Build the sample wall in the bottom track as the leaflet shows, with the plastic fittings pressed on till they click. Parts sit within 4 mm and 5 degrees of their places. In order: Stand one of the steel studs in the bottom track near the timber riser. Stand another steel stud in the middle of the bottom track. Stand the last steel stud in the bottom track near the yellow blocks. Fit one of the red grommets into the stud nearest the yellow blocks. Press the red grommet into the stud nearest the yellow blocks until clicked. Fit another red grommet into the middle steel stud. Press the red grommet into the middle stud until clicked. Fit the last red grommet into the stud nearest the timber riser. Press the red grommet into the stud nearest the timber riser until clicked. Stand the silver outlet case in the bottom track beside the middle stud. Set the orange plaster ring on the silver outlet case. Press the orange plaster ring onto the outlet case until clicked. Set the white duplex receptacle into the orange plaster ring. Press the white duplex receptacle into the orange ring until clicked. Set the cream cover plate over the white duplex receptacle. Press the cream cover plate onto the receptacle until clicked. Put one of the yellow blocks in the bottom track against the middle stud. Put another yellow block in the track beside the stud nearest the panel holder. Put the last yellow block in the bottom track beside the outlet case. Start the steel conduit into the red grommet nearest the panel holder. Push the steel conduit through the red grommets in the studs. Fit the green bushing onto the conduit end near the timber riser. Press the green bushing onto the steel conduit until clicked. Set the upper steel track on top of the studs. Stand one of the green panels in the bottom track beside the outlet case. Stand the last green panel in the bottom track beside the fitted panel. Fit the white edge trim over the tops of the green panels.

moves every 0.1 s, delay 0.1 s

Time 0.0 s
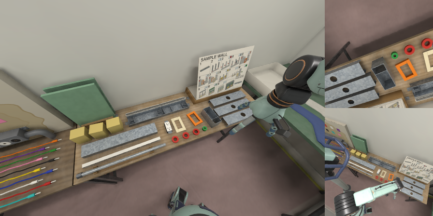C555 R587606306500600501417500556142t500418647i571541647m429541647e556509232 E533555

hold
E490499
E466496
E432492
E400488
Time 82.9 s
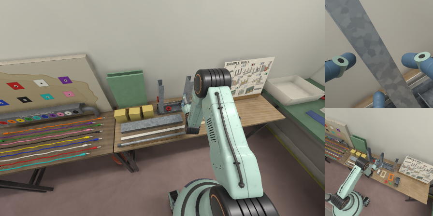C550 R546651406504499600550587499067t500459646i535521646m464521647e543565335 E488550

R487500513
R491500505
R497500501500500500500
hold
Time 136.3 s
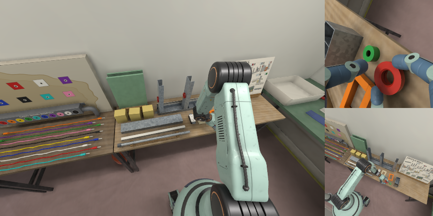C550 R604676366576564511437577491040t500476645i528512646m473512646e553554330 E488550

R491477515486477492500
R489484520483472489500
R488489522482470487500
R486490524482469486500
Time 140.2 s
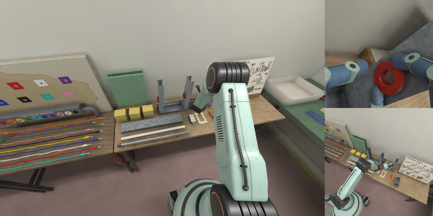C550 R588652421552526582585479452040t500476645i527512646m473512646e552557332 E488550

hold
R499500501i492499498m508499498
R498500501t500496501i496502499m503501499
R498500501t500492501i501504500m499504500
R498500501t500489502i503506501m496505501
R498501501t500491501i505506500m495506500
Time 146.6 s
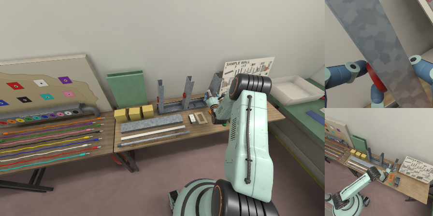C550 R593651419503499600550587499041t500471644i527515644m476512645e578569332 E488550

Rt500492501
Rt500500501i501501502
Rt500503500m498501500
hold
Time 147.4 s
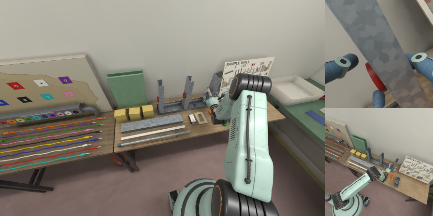C550 R594651419504499600550587499062t500460647i534519647m466519647e579569332 E488550

R511500473m499501500
R507501469500499491500t500503500i495498499m504498500
R504501475501496477500t500511498i486492496m514492497
R502500484503494465500t500506499i492496498m507496499
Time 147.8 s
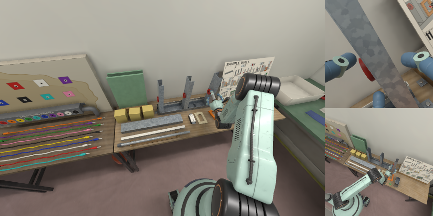C550 R597651409502499600558581499062t500461646i533519646m466519646e585568329 E488550

R501500489503494459500t500498501i503502501m497502501
R499501491503493457500t500494501
R498500492503493457500t500496501m494503501
R500500493503494463500m498501500
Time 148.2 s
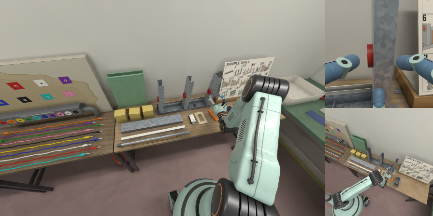C550 R597651404493497600591541507057t500462647i531518646m468518647e589568328 E488550

R500500495502496473500
R500500498501498485500
R499500499500499494500
R500500500
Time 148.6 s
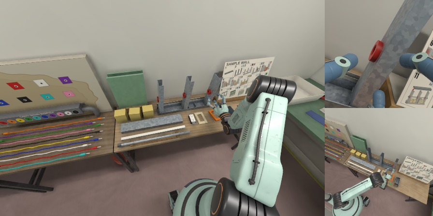C550 R597652402487499599599500513061t500461647i533519647m466519647e591567326 E488550

hold
hold
hold
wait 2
R505499500496502497500t500488500i510506500m490506500
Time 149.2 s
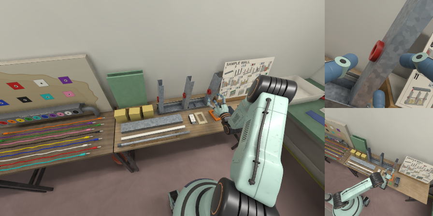C550 R597652402486499599599500514061t500461647i533519647m466519647e592567326 E488550

R512498499491505493500t500484500i514508500m486508500
R522495497486508489500
R531494495480511485500
R539493492476512483500
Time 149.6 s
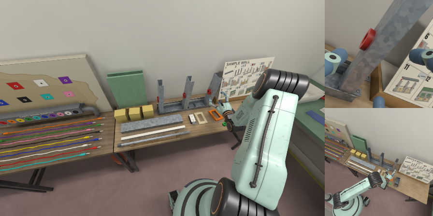C550 R606650401499520598599486504091t500446647i546527647m454527647e589555320 E488550

R543494488474513483500
R546494484472513485500
R544495481472513487500
R544496479470512489500
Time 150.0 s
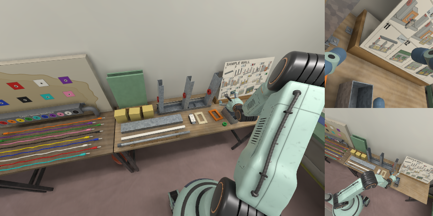C550 R624649395521550584594466496093t500445647i547527647m453527647e586542313 E488550

R540499477468511493500
R533503477467510498500
R525507479467508502500
R515510484468505507500
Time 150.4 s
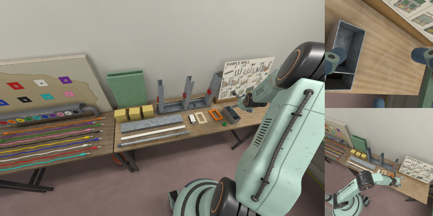C550 R641651382536583543591459502093t500445647i547527647m453527647e583535308 E488550

R506512489469503512500
R497514498470500517500
R492516507473497519500
R490517519479494519500
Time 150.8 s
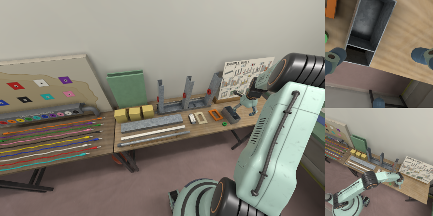C550 R640657380515599504598485515093t500445647i547527647m453527647e589549317 E488550

R491516528485493518500
R494512526492494514500
R498509520497495509500
R500505512
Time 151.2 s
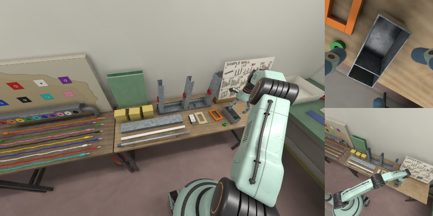C550 R637662389494599490596509525093t500445647i547527647m453527647e595574326 E488550

R500502505
hold
hold
R501508500
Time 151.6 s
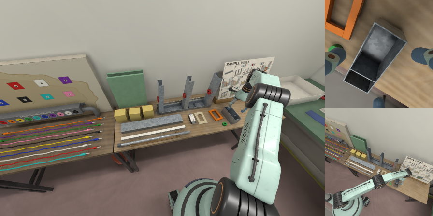C550 R637663391493599490596509526093t500445647i547527647m453527647e596577327 E488550

R501516500
R500519500
R500518500
R500516500
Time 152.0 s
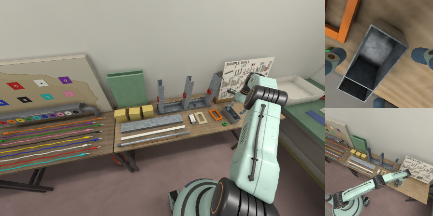C550 R637669391493599490596509525093t500445647i547527647m453527647e596580327 E488550

R500514501
R500511500
R500507500t500506500i495497500m505497500
R500503500t500512500i490494500m510494500
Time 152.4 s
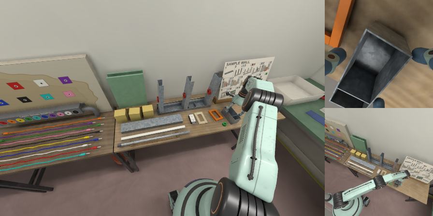C550 R637675391493599490596509525093t500445647i547527647m453527647e597584328 E488550

R500502500t500512500i490494500m510494500
Rt500512500i490494500m510494500
Rt500504499i494496499m505497499
Rt500515496i482488495m517489495
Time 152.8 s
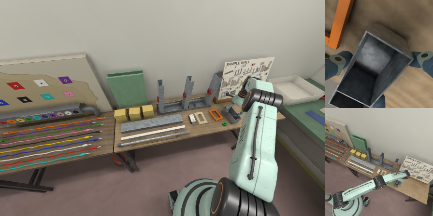C550 R637675391493599490596509525073t500455647i537523647m463523647e597584328 E488550

Rt500526492i471481488m528481488
Rt500529491i472480488m528480488
Rt500536489i478478489m523478489
Ri488478492m513478492
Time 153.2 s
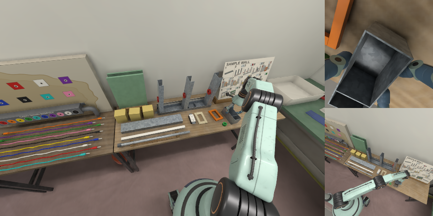C550 R637675391493599490596509525052t500455646i520521643m479521643e597584328 E488550

Rt500534490i492476493m509477493
Rm507476493
Rt500534489i494475493
Ri495475493m505476493
hold
Ri497475494m503476494
Ri498475494m502475494
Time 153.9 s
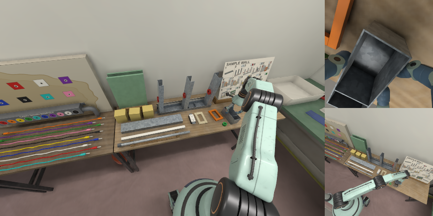C550 R637675391494599490596509525051t500453647i519519643m481519643e597584328 E488550

hold
Ri500475494m500475494
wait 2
R500487500
R499473498
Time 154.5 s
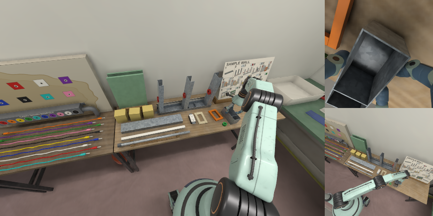C550 R637675391493599490596509525051t500452646i520518643m480517643e597584328 E488550

R495466489499500499500
R489466478498501498500
R484471470500502494500
R482475464503502490500
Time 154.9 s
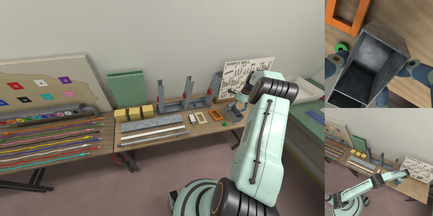C550 R633660383498599490597504524051t500452646i520518643m480517643e591561323 E488550

R480478465508500487500
R478479471517498483500
R475481481524496483500i501475495
R472483493527494487500
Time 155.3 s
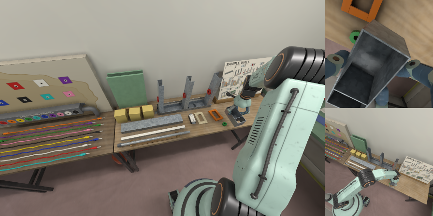C550 R626653372519598509595479523051t500452646i520518643m480517643e581539312 E488550

R473487504527492491500
R465492513530490496500
R453497518532488502500
R443504518532487509500
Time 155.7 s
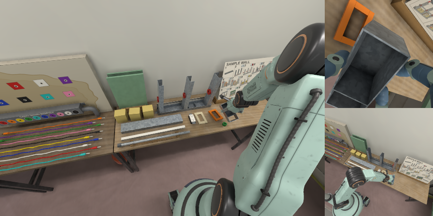C550 R612647377526582552589459521052t500452646i520517644m479517643e571525301 E488550

R440509517531486515500
R445514516528487520500
R453517514526488524500
R462518514526489526500
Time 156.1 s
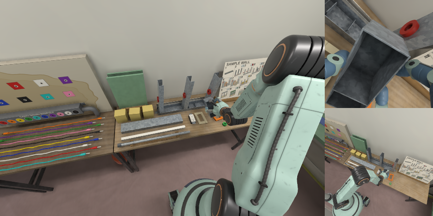C550 R584651386493548587594474522052t500452646i520517644m479517643e576537313 E488550

R472517516525491526500
R481515520521494523500m500476495
R487512526516495517500
R489508532511497510500
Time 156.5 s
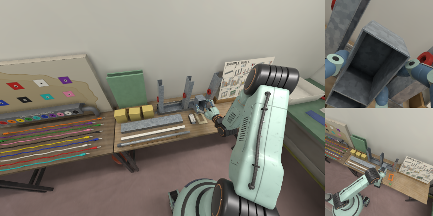C550 R574656395473513595596497528052t500452646i520517644m479517644e582561327 E488550

R490505535505499504500
R490504533
R492503527
R496502517
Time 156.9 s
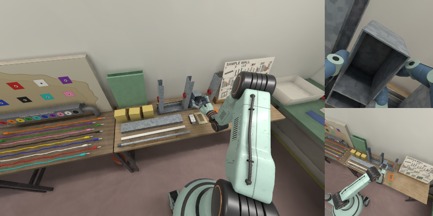C550 R570657407471508595596500529052t500452646i520517644m479517644e579566331 E488550

R499501507
hold
hold
R501500498501502500500
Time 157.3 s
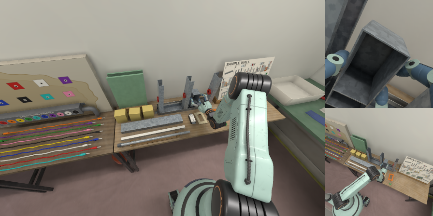C550 R569657410472508595596499529052t500452646i520517644m479517644e576568332 E488550

R500502497501503500500
R500505498501502500500
R500506499
R500507500
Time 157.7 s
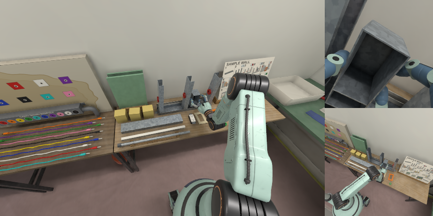C550 R569659409474507596597499526052t500452646i520517644m479517644e576569333 E488550

R500508500
R500509500
R500511500
R500511500
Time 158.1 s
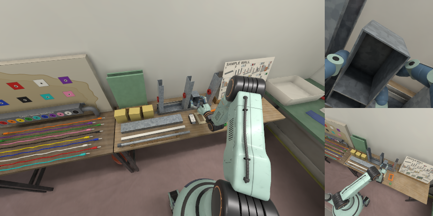C550 R569663410474507596597499526052t500452646i520517644m479517644e576572334 E488550

R500511500
R500509499
R500507499
hold
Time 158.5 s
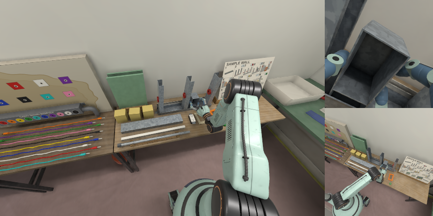C550 R569668409474507596597499526052t500451646i520517644m479517644e577578335 E488550

R500501500
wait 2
Rt500520496i498491498m503492498
Rt500499500i499500500m500499500
R500500500t500498500i502501500m498501500
Rt500496500i504501500m496501500
Rt500492500i517507501m483507501
Rt500491500i524509502m476509502
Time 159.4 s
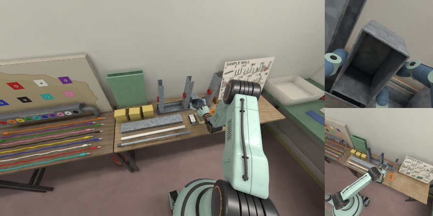C550 R569668410474507596597499526056t500448646i521519644m478518644e577578336 E488550

Rt500496500i519506502m482506502
Rt500503500i510502501
Rm493501500
Rt500505500m493501500
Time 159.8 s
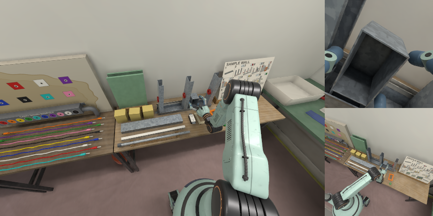C550 R569668410474507596597499526085t500443646i543526647m462524646e577578336 E488550

R499501500t500506500m492501500
R499500500m491502500
R499499500m491501500
R499499499m491501500
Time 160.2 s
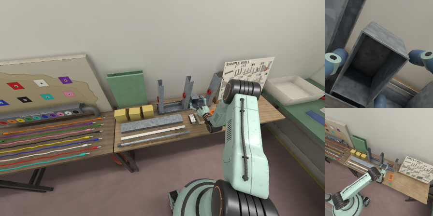C550 R569667410474507596597499526083t500449647i543525647m460525646e576577336 E488550

R500499499
hold
R500500498
R501500495
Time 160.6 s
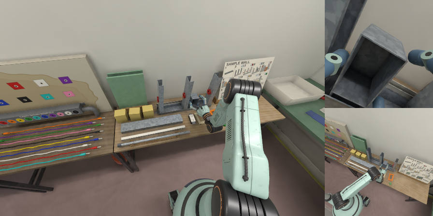C550 R569667410474507596597499526085t500449647i543525647m455525647e576577335 E488550

R503500489m497500500
R505499483m502500500
R506498479m505499500
R507497478
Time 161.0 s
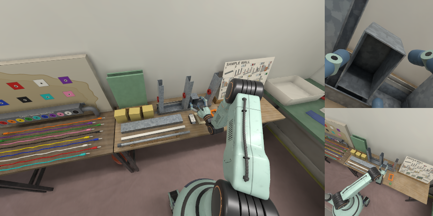C550 R570667405474507596597499526087t500450647i543525647m452526647e578576335 E488550

R505498482500500500500
R504499487
R502500493m501500500
hold
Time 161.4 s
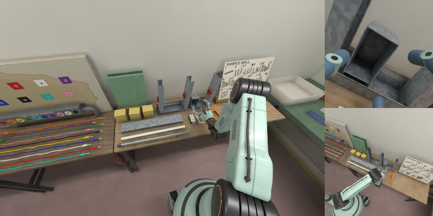C550 R572666397475507596597499526084t500450647i543525647m456525647e582574333 E488550

hold
hold
hold
hold
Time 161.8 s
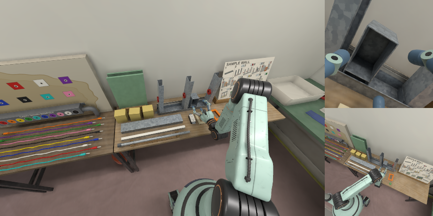C550 R572666396474507596597499526084t500450646i543525647m456525647e582574333 E488550

hold
hold
hold
hold
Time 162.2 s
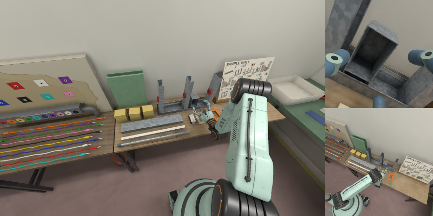C550 R572666396474507596597499526084t500450646i543525647m456525647e582575333 E488550

hold
hold
R500500500499500499500t500499500i502500500m499501500
R501502501496501495500t500495500i505502500m496503500
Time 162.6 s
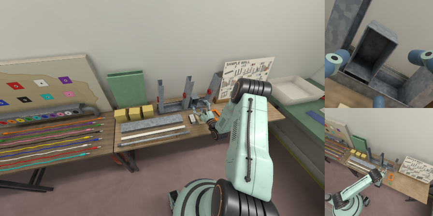C550 R572666396474507596597499526084t500450646i543525647m456525647e582575333 E488550

R502503503493502490500
R505505504487502482500m497502500
R509506503482502476500
R514503500478502472500
